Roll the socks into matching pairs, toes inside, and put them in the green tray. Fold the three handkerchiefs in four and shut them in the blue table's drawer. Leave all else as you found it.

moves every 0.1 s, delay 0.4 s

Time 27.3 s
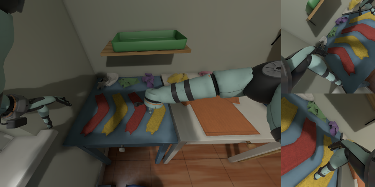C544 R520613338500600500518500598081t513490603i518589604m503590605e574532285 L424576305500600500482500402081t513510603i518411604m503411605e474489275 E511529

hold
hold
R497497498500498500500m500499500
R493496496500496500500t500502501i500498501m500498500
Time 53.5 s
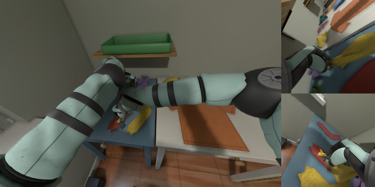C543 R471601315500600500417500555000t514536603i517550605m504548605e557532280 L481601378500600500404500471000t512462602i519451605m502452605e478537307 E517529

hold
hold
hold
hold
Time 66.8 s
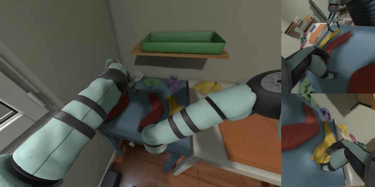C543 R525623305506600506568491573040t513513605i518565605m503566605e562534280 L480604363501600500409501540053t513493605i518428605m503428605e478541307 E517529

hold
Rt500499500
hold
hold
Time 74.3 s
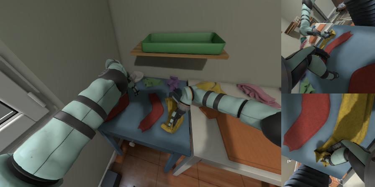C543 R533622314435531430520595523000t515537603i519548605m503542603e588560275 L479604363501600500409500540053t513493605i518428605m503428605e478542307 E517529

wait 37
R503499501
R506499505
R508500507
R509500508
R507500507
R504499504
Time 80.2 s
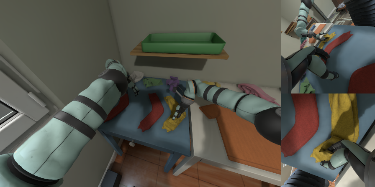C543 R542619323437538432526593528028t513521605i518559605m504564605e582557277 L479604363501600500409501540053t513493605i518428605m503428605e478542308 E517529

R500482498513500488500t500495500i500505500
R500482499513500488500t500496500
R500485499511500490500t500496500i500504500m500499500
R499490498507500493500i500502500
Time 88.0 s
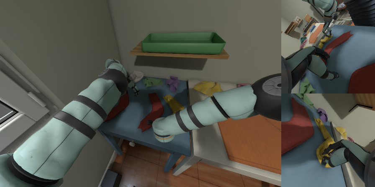C543 R537626318512598513567483572000t515536602i523545604m504546603e567535280 L479604363501600500409501540053t513493605i518428605m503428605e478542308 E517529

hold
R499499499
R498496498i493484492
R497493496499500501500
R495490495499500502500t502525486i494483491m501491496
R493490493498500502500i495482491
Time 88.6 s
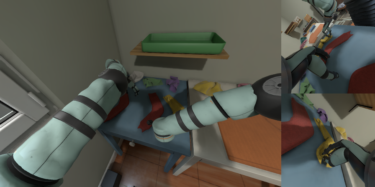C543 R537626318512598513567483572000t515536602i523545604m503545604e567535280 L479604363501600500409501540053t513493605i518428605m503428605e478542308 E517529

R492492492498500502500i496481491
R490495490498500502500
R489497487497500503500i497480490
R487497485496500503500
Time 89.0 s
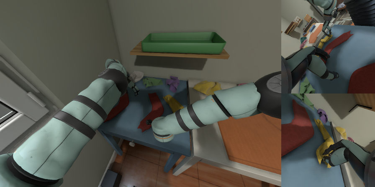C543 R535623316510599511567485573000t514536602i520547605m503545604e567533280 L479604363501600500409501540053t513493605i518428605m503428605e478541307 E517529

R486497484496500504500
R486498483496500504500
R487498484496500503500
R489498486497500502500
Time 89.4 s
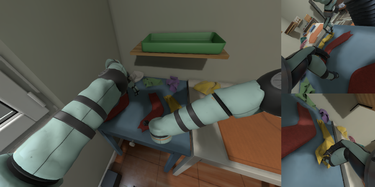C543 R530622311506600507567490573000t513536603i518547605m503545604e566532280 L479604363501600500409501540053t513493605i518428605m503428605e478541307 E517529

R492498490498500502500
R496498494
hold
R500499499
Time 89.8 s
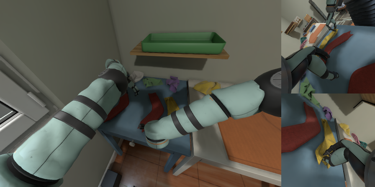C543 R524621305502600502568498574000t514536603i519547605m503545604e564532280 L479604363501600500409501540053t513493605i518428605m503428605e478541307 E517529

hold
hold
R502495501497500503500
R504490503494500506500
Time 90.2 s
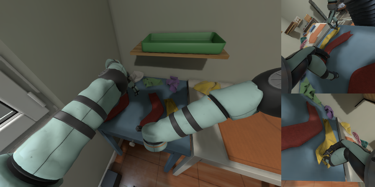C543 R522621303500600500568500574000t514536603i519547605m503545604e564532280 L479604363501600500409501540053t513493605i518428605m503428605e478541307 E517529

R506486505491500509500
R508484506488500511500
R509486508487500512500
R509490509488500512500
R510494509489500511500
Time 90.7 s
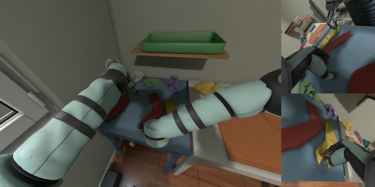C543 R523619304495600494567508573000t514536603i519547605m503544604e572531279 L479604363501600500409501540053t513493605i518428605m503428605e478541307 E517529

R511497510489500510500
R511498511490500510500
R511499511490500510500
R512499511490500509500
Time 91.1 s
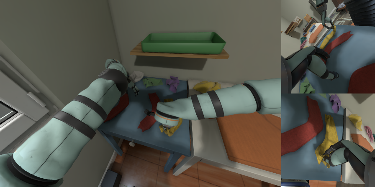C543 R526614307477594475564533569000t514536603i519547605m503544604e585533275 L479604363501600500409501540053t513493605i518428605m503428605e478541307 E517529

R511500510491500509500
R511503510491500509500
R511507510491500508500
R510510510492501508500
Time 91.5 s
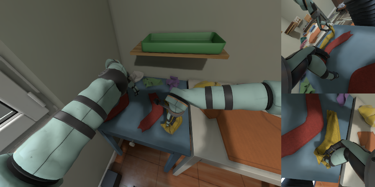C543 R531613312464585461557553562000t514536603i519546605m503544604e591538273 L479604363501600500409501540053t513493605i518428605m503428605e478541307 E517529

R509512509493501508500
R507510507494500506500
R505506504496500504500
R502502501
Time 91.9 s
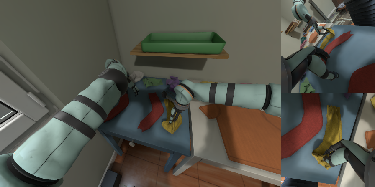C543 R535616317454573449549569554000t514536603i519546605m503544604e593545273 L479604363501600500409500540053t513493605i518428605m503428605e478541307 E517529

hold
hold
R503499502
R505500504
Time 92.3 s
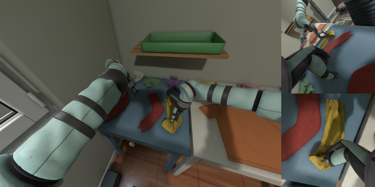C543 R538620319448564444543577547000t514536603i519546605m503544604e592549273 L479604363500600500409500540053t513493605i518428605m503428605e478541307 E517529

R505501504
R504500504
R502499502t502519491i498485493m501495497
R501497500t500505498i498495498m501501500
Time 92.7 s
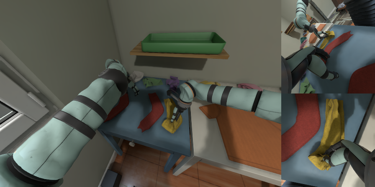C543 R539620320448565444544576548000t514536603i519546605m503544604e591549274 L479604363501600500409501540053t513493605i518428605m503428605e478541307 E517529

Rt499493501i498504500m500507501
R501496499t497493502i495504501m500505502
R501496499t498487502i497509500m500510501
R500496499t499493501i498505500m500504500
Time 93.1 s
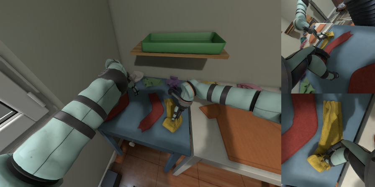C543 R540620322448564444544576548000t514536603i520546605m503544604e591550274 L479604363501600500409501540053t513493605i518428605m503428605e478541307 E517529

R501496500t500493500i499506500m500506500
R502496501t501499500i500501500m500501500
R504496503t501497500i501503500m500503500
R506495505500500499500
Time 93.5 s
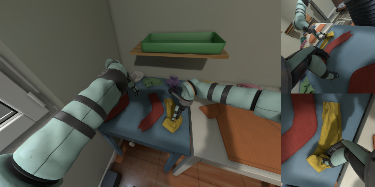C543 R540619322448565444544576548013t512527605i518552605m504552605e591549274 L479604363501600500409501540053t513493605i518428605m503428605e478541307 E517529

R507495506501500499500i500503500m500503500
R506495506501500499500t500498500i500502500
R505494504502500498500t500498500i500502500m500502500
R503494502502500498500t500498500i500502500m500502500
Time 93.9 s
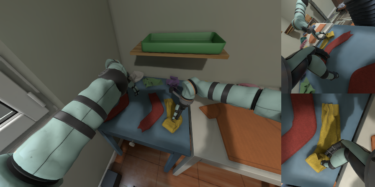C543 R542618324448565444544576548021t513523605i518556605m504556605e590549274 L479604363501600500409501540053t513493605i518428605m503428605e478541307 E517529

R501492500504500496500t500496500i500504500m500504500
R499490498506500494500t500498500i500502500m500502500
R498488496508500493500t500493500i500506500m500506500
R498487496509500492500t500498500i500501500m500501500
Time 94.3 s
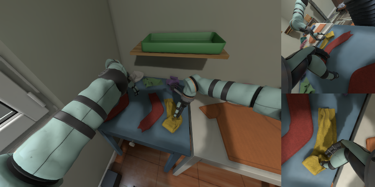C543 R544616327449567445545574549025t513521605i518558605m504558605e590547274 L479604363501600500409501540053t513493605i518428605m503428605e478541307 E517529

R498487496509500491500t500493500i500506500m500506500
R498488496509500492500t500498500i500501500m500501500
R498490497507500494500t500494500i500506500m500506500
R498493498505499496500
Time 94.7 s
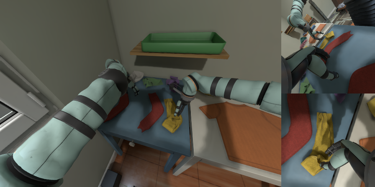C543 R544613326456576453552565556034t513516605i518563605m504563605e592541273 L479604363501600500409501540053t513493605i518428605m503428605e478541307 E517529

Rt500496500
R500498499500500499500
hold
hold
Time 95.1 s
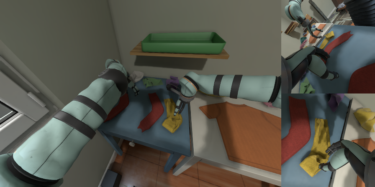C543 R544609326465586463558552563043t513512605i518567605m503567605e592536272 L479604363501600500409501540053t513493605i518428605m503428605e478541307 E517529

R497499495502500498500t500499500i500501500m500501500
R493500491505501495500t500498500i500502500m500502500
R488502487508501492500
R485503484510501490500t500498500i500502500m500502500
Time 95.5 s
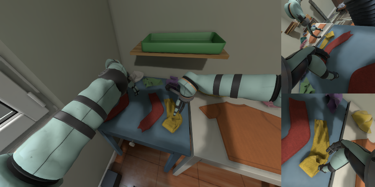C543 R544609326466587463559550564048t512509605i518569605m503569605e592535272 L479604363501600500409501540053t513493605i518428605m503428605e478541307 E517529

R483504482512501489500t500498500i500502500m500502500e485495506
R483506481513502488500t500497500i500503500m500502500e479496508
R485507484512502488500t500498500i500502500m500502500e475497509
R488507487511501489500i500501500m500501500
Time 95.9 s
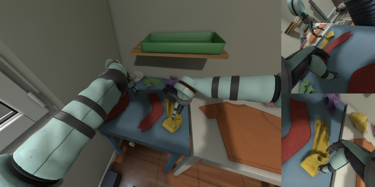C543 R541610323472591470562541566051t512508605i518571605m503571605e590533273 L479604363500600500409500540053t513493605i518428605m503428605e478541307 E517529

R492508491509500491500
R497509496508500492500t500501500i500499500m500499500
R499511498507500493500t500505500i500497500m500498500
R499512497506500494500t500501500i500498500
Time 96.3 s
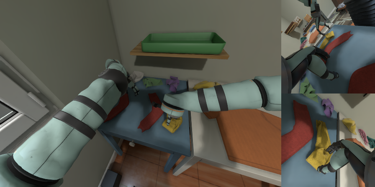C543 R534614316490599490570514570056t512505605i518574605m503573605e579530277 L479604363501600500409501540053t513493605i518428605m503428605e478542308 E517529

R499512498505500495500t500505500i500496500m500498500
R499511498504500496500t501513499i500491500m500495500
R500509498501500499500t500501500i500499500m500499500
R501508499499500501500t500507499i500494499m500495499
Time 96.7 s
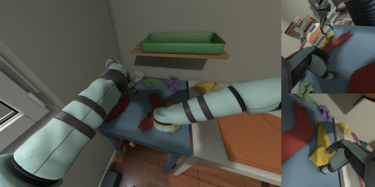C543 R533619315502600502570497571053t512507605i518572605m503572605e571532279 L479604363501600500409501540053t513493605i518428605m503428605e478542308 E517529

R502506500498500502500t500495500i500503500m500501500
R501504500498500503500t500496500
R501502499498500502500i500504500
R501501499i500503500
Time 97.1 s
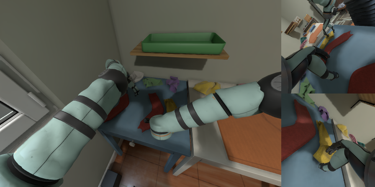C543 R533624315506600506570492571042t513514605i518567605m503569605e569535280 L479604363501600500409501540053t513493605i518428605m503428605e478542308 E517529

Ri500503500
Ri500503500
hold
hold
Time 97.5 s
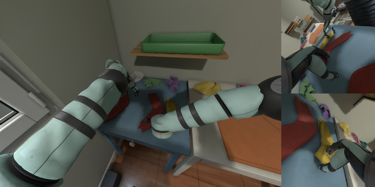C543 R533625315504600503570495571046t513510605i518568605m504569604e570536280 L479604363501600500409501540053t513493605i518428605m503428605e478542308 E517529

Rm500501502
hold
Rm500502502
Rt500501500i500499500m500500501
hold
R502501500498500502500
R503501501498500503500t500509499i500494500m500497500
R503501501497500503500t500502500i500498500m500498500
R503500501497500504500t500502500i500498500
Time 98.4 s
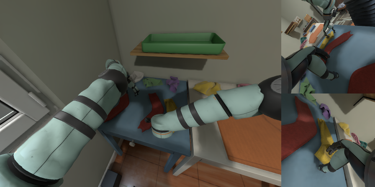C543 R533625315504600503570495571047t513510605i518569605m504568605e570536280 L479604363501600500409501540053t513493605i518428605m503428605e478542308 E517529

R503500501497500504500t501510498i500492499m500496500
R503500501496500504500t502523494i499484497m500493499
R503500501495500505500t503532490i499479495m500490498
R503499501495500506500t502526491i499482495m500490498
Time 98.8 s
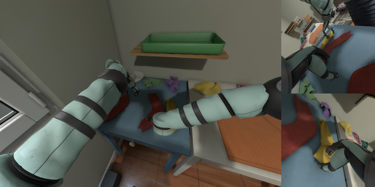C543 R534625316500600500570500571039t513514604i518566605m504565604e573536280 L479604363501600500409501540053t513493605i518428605m503428605e478542308 E517529

R503499501494500507500i500487496m500491499
R503499502492500508500t501510496i500490497m500494500
R503498502490500510500t500504499i500493499m500497501
R504498502490500511500t500501500i500495499m500498501
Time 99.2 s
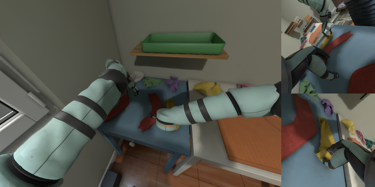C543 R534625317494600494570509571005t514536599i517551603m504555602e577537278 L479604363501600500409501540053t513493605i518428605m503428605e478542308 E517529

R504499502490500510500t500501501i500495500
R503499502490500509500t500499501i500497500m500500501
R502499501492500508500i500498500
R502499500495500506500t499497501i500501500m500502502
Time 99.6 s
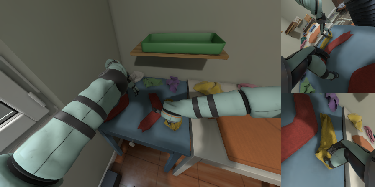C543 R535624318480596480568528568004t514535601i517550604m504551603e585539276 L479604363501600500409501540053t513493605i518428605m503428605e478542308 E517529

R501499500497500504500t499494502i500504501m500504502
Rt499493502i500505501m500505502
Rt499494501
Ri501504501m500506502
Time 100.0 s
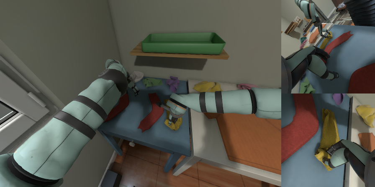C543 R536624318470590470564543564006t514531603i517549604m504550603e588542275 L479604363501600500409501540053t513493605i518428605m503428605e478542308 E517529

Rt500499500i501504501
Ri501504501m499507502
Ri500505501m499507503
Rt500501500i500503501m500505502
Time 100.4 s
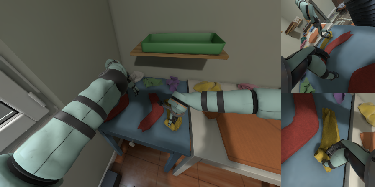C543 R536624318469590468563544564015t512524604i518552605m504551604e589542275 L479604363501600500409501540053t513493605i518428605m503428605e478542308 E517529

R501500499499500501500t501506499i500499500m500501501
R501501500498500503500t501512497i500494499m500499500
R502501501496500504500t502521493i499488496m500495499
R502501501495500505500t503527487i499483492m500493497
R502501500494500507500t503524488i499484493m500493498
R503500501493500507500t504524487
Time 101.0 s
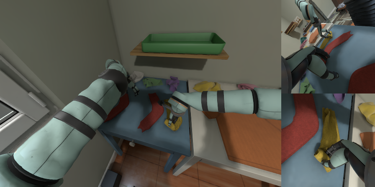C543 R536624319468589468563546563012t513527604i518552605m504551604e589542275 L479604363501600500409501540053t513493605i518428605m503428605e478542308 E517529

R503500501493500507500i500484493
R502501501494500506500t504525487i501483493m501494498
R502501500496500504500t504526487m501494498
R501501499498500503500i501483492
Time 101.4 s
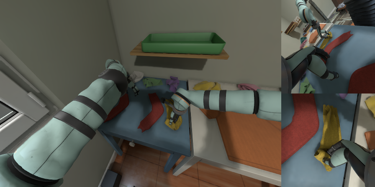C543 R537624319461583461558556559002t512533603i516548604m503547603e591545274 L479604363501600500409501540053t513493605i518428605m503428605e478542308 E517529

R501500499499500502500t505527486i503483492m500493497
Rt505528485i502482492
hold
hold
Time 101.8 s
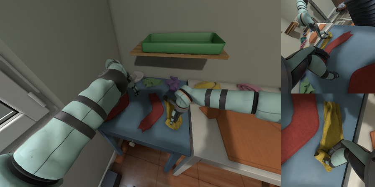C543 R537624320454576454554565554002t512532603i514547604m504546603e591548274 L479604363501600500409501540053t513493605i518428605m503428605e478542308 E517529

R500500499499500500500t503529485
R500497499497500502500
R500494499495500505500
R500491499493500508500i498482491m501493497
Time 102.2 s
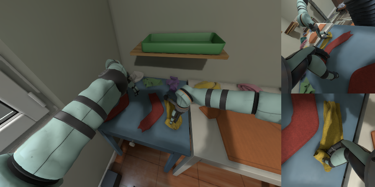C543 R538624320454576454553565554001t514532603i518546604m503545603e592548274 L479604363501600500409501540053t513493605i518428605m503428605e478542308 E517529

R500488499490500511500
R501488499489500512500
R501491499489500511500
R502495501488500511500
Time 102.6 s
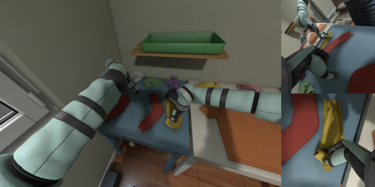C543 R537622320449569449549572549001t514532604i518547605m503545603e592549274 L479604363501600500409501540053t513493605i518428605m503428605e478542307 E517529

R504498503488500512500
R505499504491500510500
R504499503493500507500t503530484
R502499500496500504500
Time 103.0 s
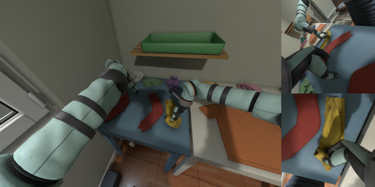C543 R538618320439549438535587535001t514532604i519546604m504545603e590553275 L479604363501600500409500540053t513493605i518428605m503428605e478542308 E517529

Ri498482491
hold
hold
hold
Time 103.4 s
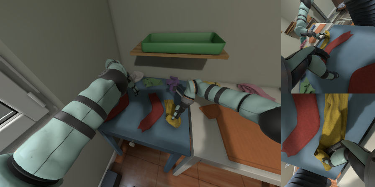C543 R539618322434534433524594524001t514532604i519546604m504545603e585557276 L479604363501600500409500540053t513493605i518428605m503428605e478541307 E517529

hold
R500499498
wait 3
R501499499
R502499500501499499500
R503499503502497499500
R504499505502497498500
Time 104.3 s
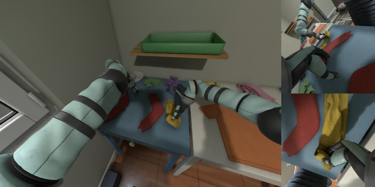C543 R539618322434535433524594525001t514532604i517546604m504544603e585557276 L479604363501600500409501540053t513493605i518428605m503428605e478542307 E517529

R505500505502497497500
R505500505503496497500
R504499505503496497500
R503499505504496497500
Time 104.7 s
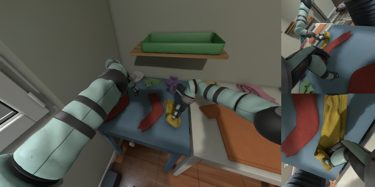C543 R541618324437537432525593527001t514532604i517546604m504544603e582557277 L479604363500600500409500540053t513493605i518428605m503428605e478542307 E517529

R504501505505496497500
R504502505505496496500
R503501503504497497500
R501500501503498498500
